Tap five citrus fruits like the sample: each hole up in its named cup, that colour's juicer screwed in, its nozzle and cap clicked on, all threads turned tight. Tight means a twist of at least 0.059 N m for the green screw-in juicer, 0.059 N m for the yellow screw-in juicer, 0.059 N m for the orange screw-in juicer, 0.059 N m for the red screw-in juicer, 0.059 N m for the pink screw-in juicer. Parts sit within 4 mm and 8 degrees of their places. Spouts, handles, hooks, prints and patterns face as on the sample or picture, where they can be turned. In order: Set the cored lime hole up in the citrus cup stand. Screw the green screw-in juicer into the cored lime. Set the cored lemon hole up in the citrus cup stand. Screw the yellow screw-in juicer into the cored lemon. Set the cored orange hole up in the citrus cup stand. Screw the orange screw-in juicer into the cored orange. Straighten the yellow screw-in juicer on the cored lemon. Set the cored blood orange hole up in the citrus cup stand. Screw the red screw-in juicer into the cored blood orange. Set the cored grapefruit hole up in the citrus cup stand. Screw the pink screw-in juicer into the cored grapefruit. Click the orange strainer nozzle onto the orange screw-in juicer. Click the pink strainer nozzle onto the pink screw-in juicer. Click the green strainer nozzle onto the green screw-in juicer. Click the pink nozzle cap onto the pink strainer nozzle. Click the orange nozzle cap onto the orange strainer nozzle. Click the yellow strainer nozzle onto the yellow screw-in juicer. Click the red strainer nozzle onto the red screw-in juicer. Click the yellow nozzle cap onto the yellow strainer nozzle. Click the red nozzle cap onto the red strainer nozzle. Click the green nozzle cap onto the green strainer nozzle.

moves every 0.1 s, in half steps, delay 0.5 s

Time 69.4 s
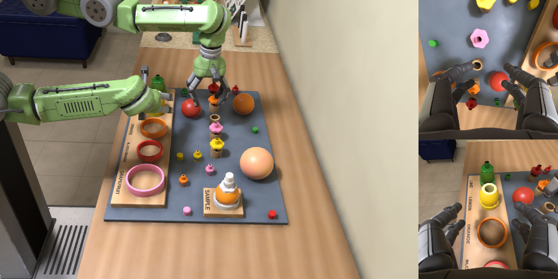C541 R464657469504563578600499496093t519445647i518555647m482555646r482445647e386615410 L507656477500600500402500482053t519534647i518465647m482465647r482534647e432596496

R495500478530502498500 L510506452499486497500
R498500489517502499500 L504502476498492499500
hold
hold
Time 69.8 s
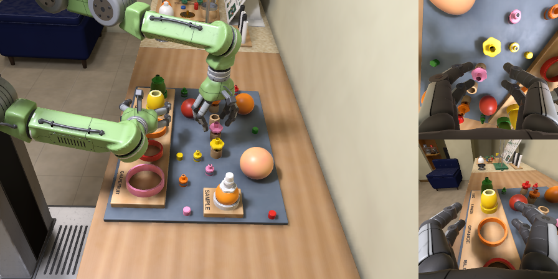C541 R464657460506529596600499494093t519445647i518555647m482555646r482445647e385619409 L512661453499600500410499457053t519534647i518465647m482465647r482534647e441590484

hold
hold
hold
hold
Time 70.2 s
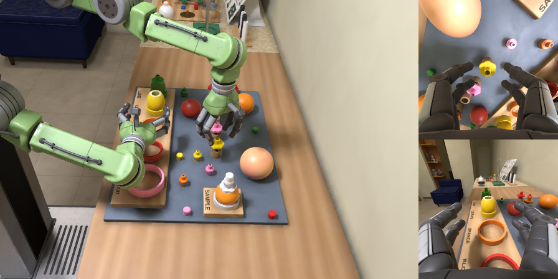C541 R464657456508510599600500492093t519445647i518555647m482555646r482445647e388621409 L515663443499600500414500449053t519534647i518465647m482465647r482534647e447585477

hold
hold
hold
hold
R497500505 L497500505
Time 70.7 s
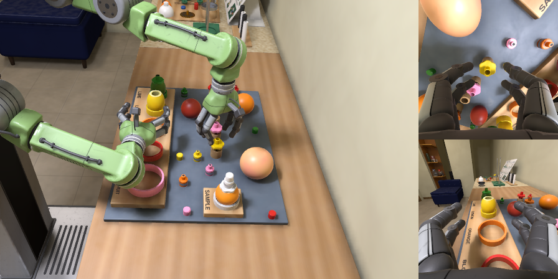C541 R463657456508510599600500492093t519445647i518555647m482555646r482445647e388621409 L515663443500600500414500449053t519534647i518465647m482465647r482534647e447585477

R496500507 L497500508
hold
hold
hold
L496516499t500496500i500504500m500504500r500496500
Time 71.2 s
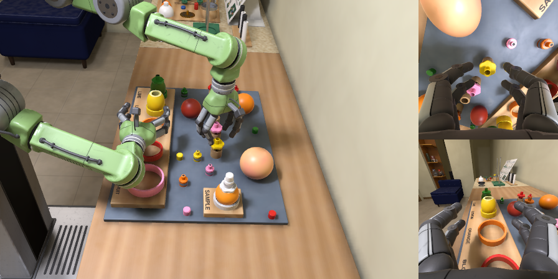C541 R463657456508511599600500492093t519445647i518555647m482555646r482445647e388621409 L515663444500600500414500449053t519534647i518465647m482465647r482534647e447585477

L497532498t500494500i500505500m500505500r500495500
L498536499t500494500i500505500m500505500r500495500
L500528500t500494500i500506500m500506500r500494500
L496518502t500494500i500506500m500506500r500494500
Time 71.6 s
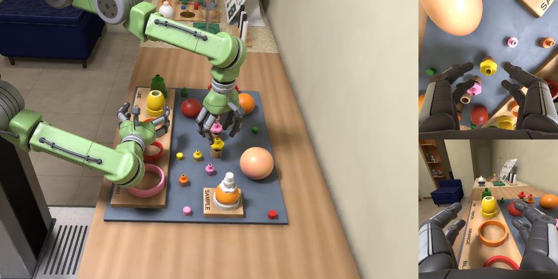C541 R463657457508511599600500492093t519445647i518555647m482555646r482445647e388621409 L515663444500600500414500449053t519534647i518465647m482465647r482534647e446585477

L496506502t500494500i500506500m500506500r500494500
Lt500494500i500506500m500506500r500494500
Lt500494500i500506500m500506500r500494500
Lt500494500i500506500m500506500r500494500
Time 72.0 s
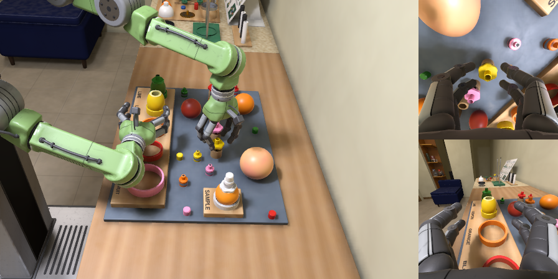C541 R463657457508511599600500492093t519445647i518555647m482555646r482445647e388621409 L515669444499600500414500449043t519528647i518470647m482470647r482530647e448587477

Lt500494500i500506500m500506500r500494500
Lt500499500i500506500m500501500r500494500
Lt500497499i500504499m500505499r500496499
Lt500493497i500509496m500511496r500491496
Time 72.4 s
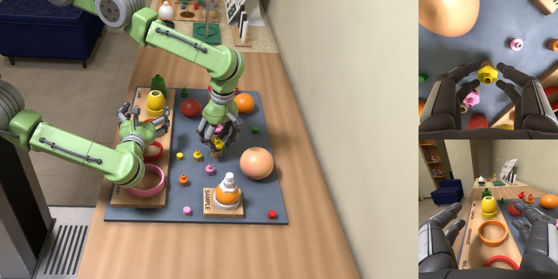C541 R463657457508511599600500492093t519445647i518555647m482555646r482445647e388621409 L515671444500600500414500449028t519521647i518477647m482477647r482523647e448587477

Lt500488495i500514494m500517494r500486494
Lt499488495i500515493m500517493r500484493
Li500515494m500516494r500485494
Li500514495
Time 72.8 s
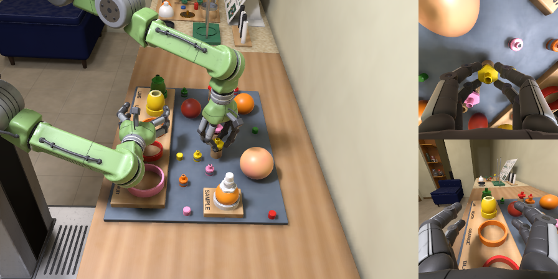C541 R463657457508511599600500492093t519445647i518555647m482555646r482445647e388621409 L515671444500600500414500449020t519518648i518481648m482479648r482519648e448587477

hold
L497494501i500515495m500516494r500484494
L497478501t500489496i500516494m500517494
R497498501 L495458504500498500500
L487442513500494500500i500515494
R497498501 L474436526500486500500m500516494
L452448545500472500500
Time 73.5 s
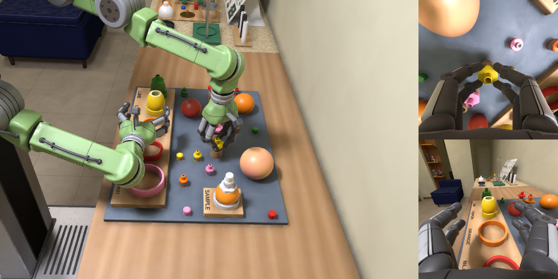C541 R463657457508511599600500492093t519445647i518555647m482555646r482445647e388621409 L515671444500600500414500449017t519515646i518483646m482482646r482517646e448587477

L432464563500460500500
L422474575500456500500t499490496i500514494m500515494r500485494
L422474575499454502500i500514495r500486495
L422474575501454503500
